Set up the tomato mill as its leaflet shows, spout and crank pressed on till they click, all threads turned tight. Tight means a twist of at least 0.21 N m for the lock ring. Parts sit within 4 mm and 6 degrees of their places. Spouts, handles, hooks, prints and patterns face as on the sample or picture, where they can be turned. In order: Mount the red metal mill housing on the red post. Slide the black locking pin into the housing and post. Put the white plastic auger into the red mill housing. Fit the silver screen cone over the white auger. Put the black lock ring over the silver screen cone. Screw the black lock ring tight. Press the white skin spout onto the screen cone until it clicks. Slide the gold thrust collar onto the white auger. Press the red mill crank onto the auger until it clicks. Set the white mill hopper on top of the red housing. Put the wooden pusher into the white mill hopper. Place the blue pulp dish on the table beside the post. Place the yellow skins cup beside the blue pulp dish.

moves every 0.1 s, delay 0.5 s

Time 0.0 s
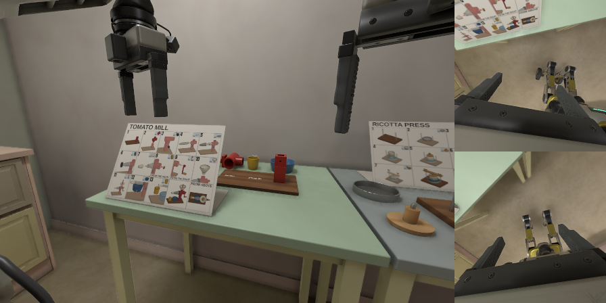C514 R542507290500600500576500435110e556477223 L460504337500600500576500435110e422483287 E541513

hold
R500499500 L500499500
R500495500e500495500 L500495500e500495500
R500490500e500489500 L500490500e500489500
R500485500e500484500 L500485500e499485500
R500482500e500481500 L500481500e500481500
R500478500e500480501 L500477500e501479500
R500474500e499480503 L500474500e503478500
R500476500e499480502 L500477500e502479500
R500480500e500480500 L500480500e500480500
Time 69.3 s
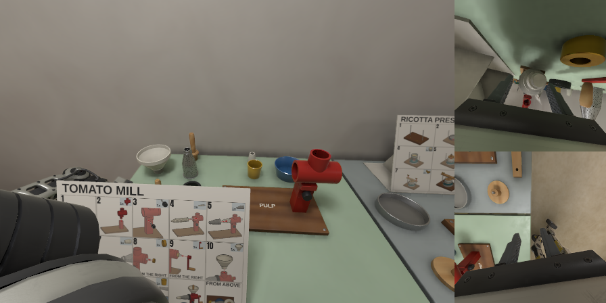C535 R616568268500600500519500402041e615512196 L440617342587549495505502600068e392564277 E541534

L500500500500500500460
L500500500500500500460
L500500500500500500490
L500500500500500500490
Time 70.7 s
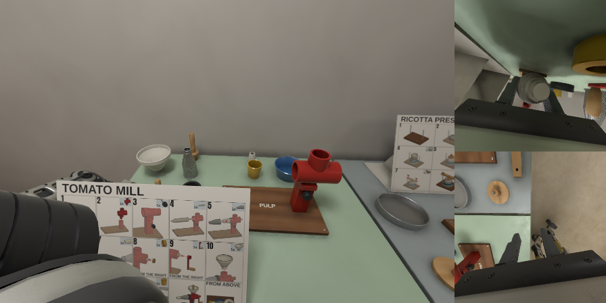C535 R616568268500600500519500402041e615512196 L443619341587549495505502600046e392565277 E541534

Le497478513
L500500500
hold
hold
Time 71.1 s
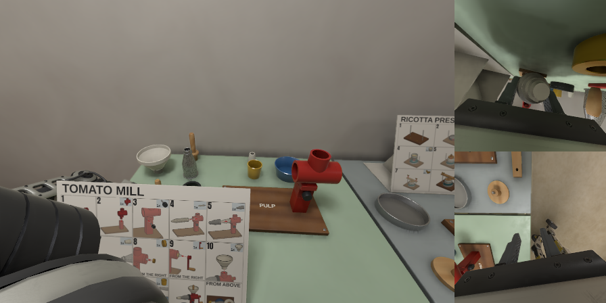C535 R616568268500600500519500402041e615512196 L443619341587549495505502600046e391559280 E541534

hold
L501488501
L503475503
L509463507500500500500
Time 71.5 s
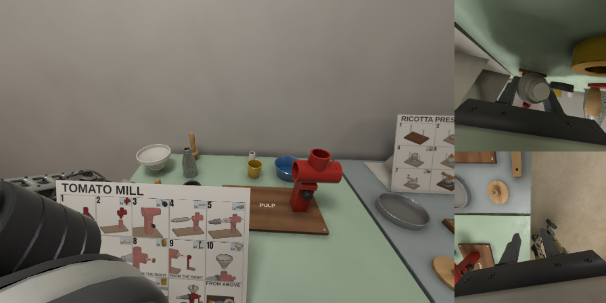C535 R616567268500600500519500402041e615512195 L442619341587549495505502600046e389551285 E541534

L514456513
L519453518
L523455521
L528460522
L533466523501500499500
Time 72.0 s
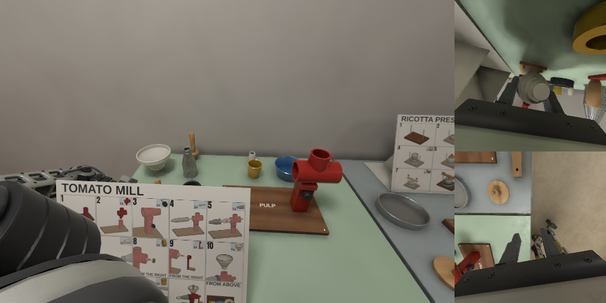C535 R616567268500600500519500402041e615512195 L443614342586550495505502600046e389549283 E541534

L539480522
L545495519
L550503510
L552505499
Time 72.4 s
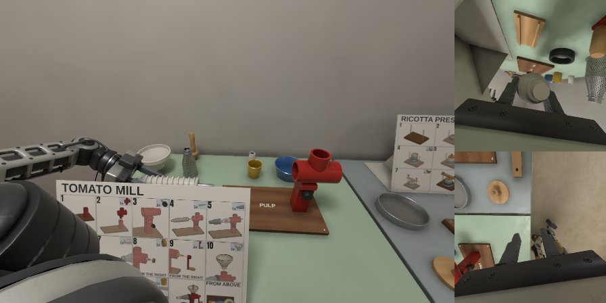C535 R616567268500600500519500402041e615512195 L451594349586550495505502600046e388542286 E541534

L551501489
L549497483501499500500
L544495483
L537495485
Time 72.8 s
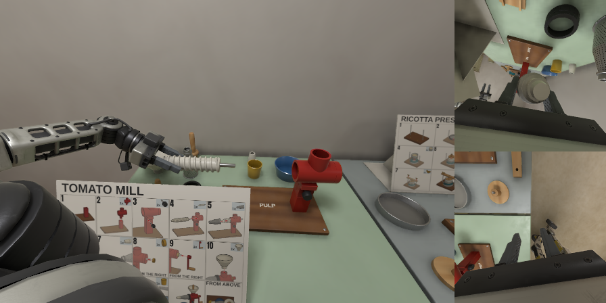C535 R616567268500600500519500402041e615512195 L468586359586550495505501600046e392540297 E541534

L527496491
L518498496
L510499498
L504499499
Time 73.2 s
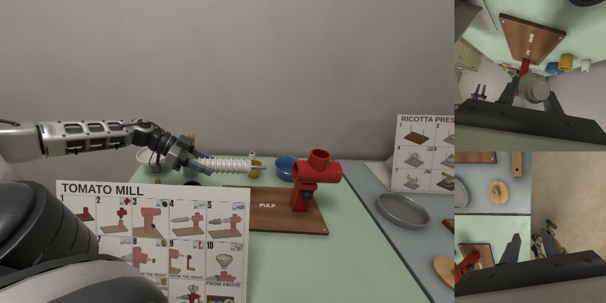C535 R616567268500600500519500402041e615512195 L491586356586551496504500600046e397538306 E541534

hold
L500499500500500499500
hold
hold
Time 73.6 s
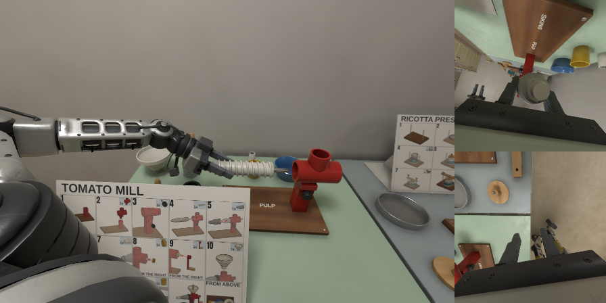C535 R616567268500600500519500402041e615512195 L503585352586551497504500600046e401537312 E541534

L504499500500500499500
L508499499
L510500499500501499500
L511499499
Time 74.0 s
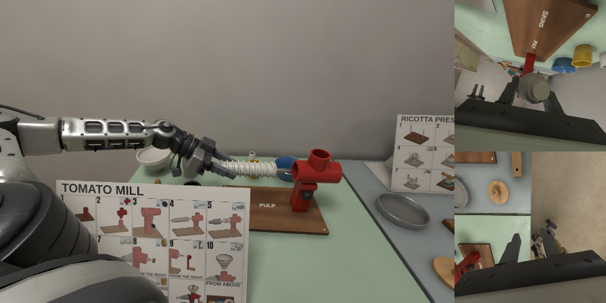C535 R616567268500600500519500402041e615512195 L505585352586550496504500600046e402537312 E541534

L513499499
L517499498
L520499498
L521499499
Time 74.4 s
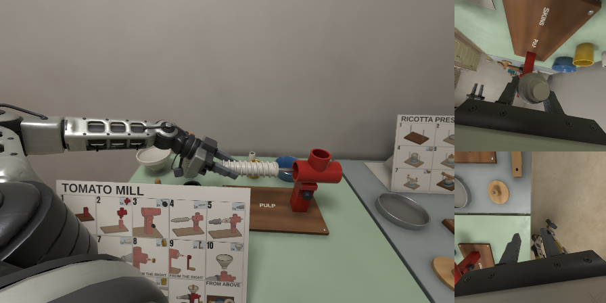C535 R616567268500600500519500402041e615512195 L506585352587550496504500600046e402537313 E541534

L520499499
Re500499500 L520499498e515495513
L521499498
L522498499
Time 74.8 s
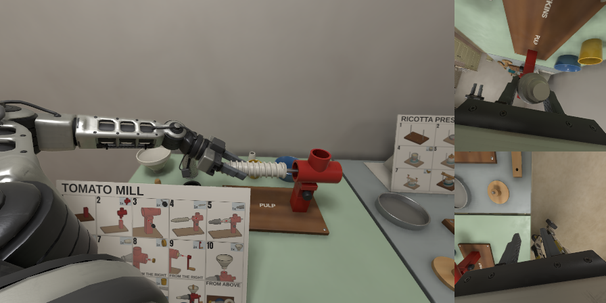C535 R616567268500600500519500402041e615512195 L513585351587550496505500600046e406537317 E541534

L521500498
L520499499
L520499499
L521499498
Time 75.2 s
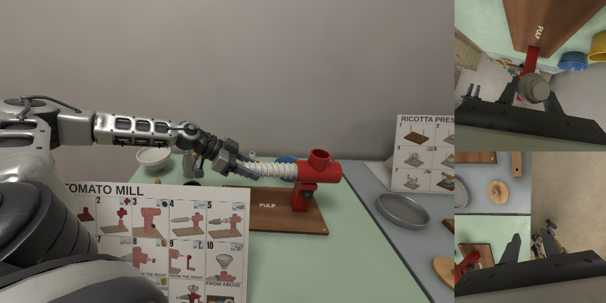C535 R616568268500600500519500402041e615512195 L522585351587550496505500600046e412536323 E541534

L520499498
L518499499
L513499499
L509499499
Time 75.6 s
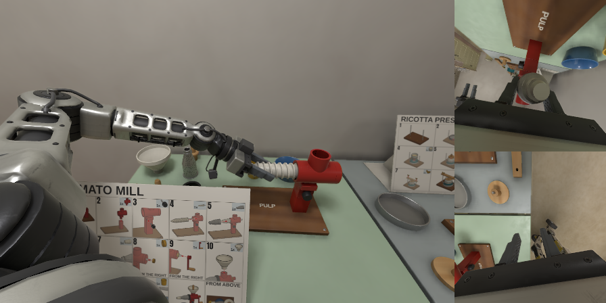C535 R616568268500600500519500402041e615512195 L531585351587550496505500600046e420534329 E541534

L507498499
L505498500
hold
L502499500
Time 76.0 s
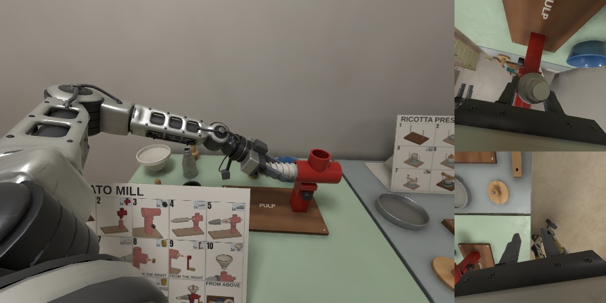C535 R616568268500600500519500402041e615512195 L540585350587550496505500600046e428533333 E541534

hold
hold
L502499500500499499516
hold
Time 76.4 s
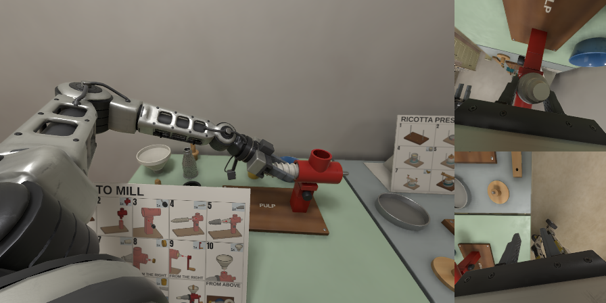C535 R616568268500600500519500402041e615512195 L543585350587550496505500600046e431533334 E541534

L501501499500500500500
hold
L495497500
L486492501
L479489501
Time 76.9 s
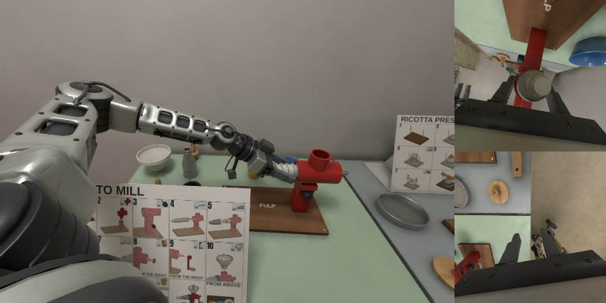C535 R616568268500600500519500402041e615512196 L544585350587549496504500600062e431532334 E541534

L476488501
L478489501501502502500
L482493501503505505500
L483501503505508511500
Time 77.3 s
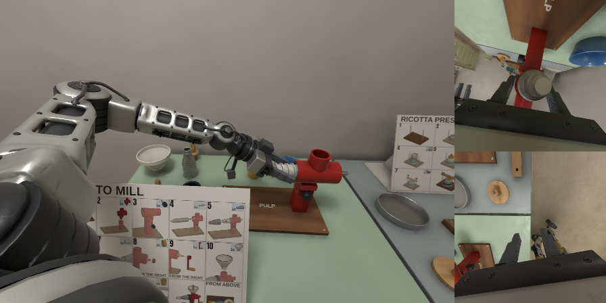C535 R616568268500600500519500402041e615512195 L542584350587550496504500600062e430532334 E541534

L480509506507512517500
L475516510508514521515
L471523514509514524500
L469524518510512526500
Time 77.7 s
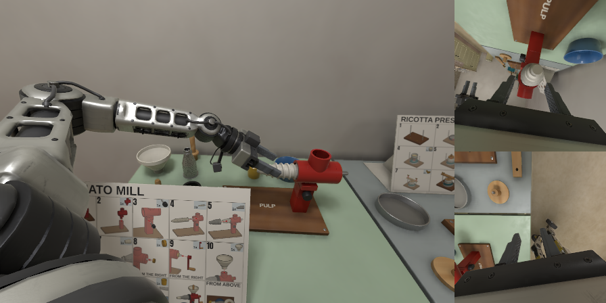C535 R616568268500600500519500402041e615512196 L533579350586551495507499600062e421532329 E541534

L468522520511511527500
L466519522511509528500
L465516524510507529500e518495507
L464513526511505529500
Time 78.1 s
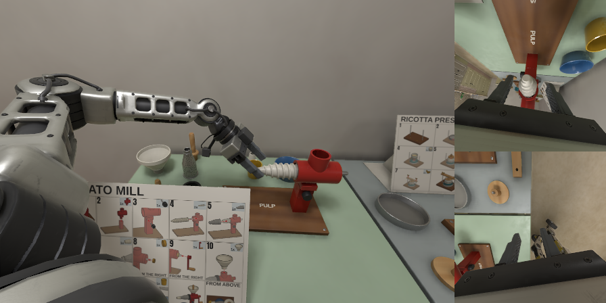C535 R616568268500600500519500402041e615512196 L522584354567573488525493596077e421529329 E541534

L462513527512504528500e518500507
L460512529512502528500e517501506
L458514530513501528500e517504506
L458515530513500528500e517508506
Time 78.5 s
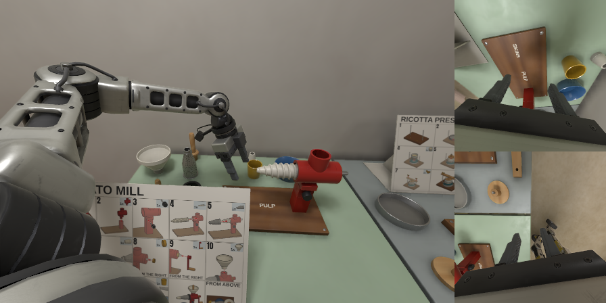C535 R616568268500600500519500402041e615512196 L508593363530595493543493590077e428525333 E541534

L458515529514498528500e518511506
L462513525514498526500e516514505
L470512519513498522500e516518505
L478511514510498516500e512514503
